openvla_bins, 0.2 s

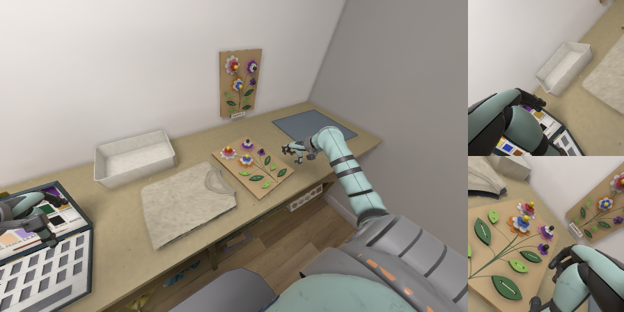R 255 12 713, -5 71 70, -59 -59 55, 33, tips 13 8 92, 13 71 92, 5 36 62. L -384 141 339, -4 71 70, 50 62 -60, 81, tips 13 10 103, 18 -89 104, 3 -90 105. Base. Head -30 40. Camera 608, 4 -71 -70

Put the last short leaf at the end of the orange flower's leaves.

155 110 141 128 128 128 103 128 128 128 128 128 128 128 128 128 128 128 128 128 128 128 255 128 128 128 128 128 128 128 128 128 128 128 128 128 128
